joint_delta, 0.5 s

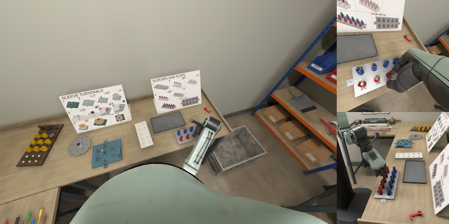R joints 49 11 101 12 -92 3, 460 -332 85, -4 34 -94, 69 -67 -27, 10, tips 19 36 149, 21 77 151, 8 52 90, -13 48 80. Torso joints 761. Base. Head -17 52. Camera 102 -22 884, 59 -18 -79, -29 -96 0

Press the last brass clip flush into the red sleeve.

R519535446559475331501t500500500i500500500m500500500r500500499 B500500500
